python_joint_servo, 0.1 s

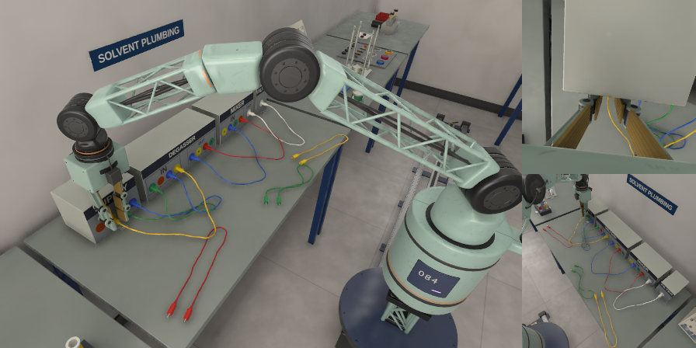R joints 57 59 54 0 67 33, 588 -866 889, 0 0 -100, -100 0 0, 30. Torso joints 41. Camera 959 -192 1651, -67 -37 -65, -52 85 5
arm.servo_j([0.999, 1.023, 0.947, 0.000, 1.168, 0.571])
arm.gripper.move(0.030)
torso.move(0.041)

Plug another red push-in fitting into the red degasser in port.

arm.servo_j([0.988, 0.982, 1.014, 0.000, 1.142, 0.574])
